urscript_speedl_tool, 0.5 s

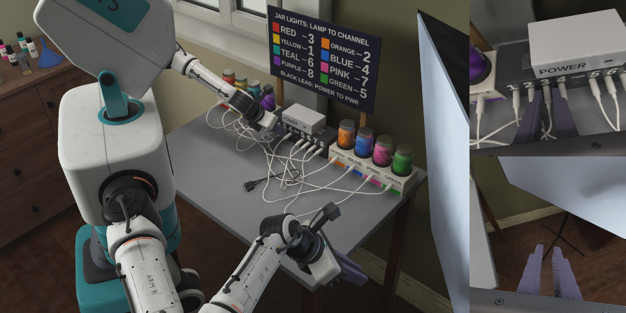R 188 849 632, 62 76 17, 27 0 -96, 17. L 72 976 1337, 46 78 43, 68 0 -73, 17. Base. Camera 1801, -5 62 78, 100 9 0

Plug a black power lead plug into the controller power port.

speedl(in_tool([0.000, 0.000, 0.000, 0.00, 0.00, 0.00]), a=5) # right
rq_move(222) # right
speedl(in_tool([-0.005, 0.005, -0.085, 0.02, -0.07, -0.17]), a=5) # left
rq_move(222) # left
set_base([0.000, 0.000, 0.000])
